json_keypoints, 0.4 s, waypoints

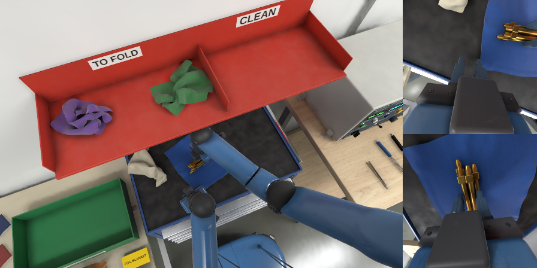R 575 41 33, -1 0 -100, 95 32 -1, 30. L 450 145 46, 40 11 -91, 27 -96 1, 26. Base. Camera 238 157 991, 42 -14 -90, -37 -93 -2
{"right": {"points": [576.1, 41.4, 153.0, 551.6, 32.9, 33.2, 599.1, 49.1, 32.8]}, "left": {"points": [402.9, 132.3, 155.9, 456.5, 123.0, 46.5, 444.1, 166.9, 46.2]}, "base": [0.0, 0.0, 0.000]}

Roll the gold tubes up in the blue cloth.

{"right": {"points": [576.0, 41.4, 153.2, 548.0, 31.7, 33.4, 602.6, 50.2, 33.0]}, "left": {"points": [402.9, 132.3, 155.8, 456.5, 123.0, 46.4, 444.1, 166.9, 46.2]}}
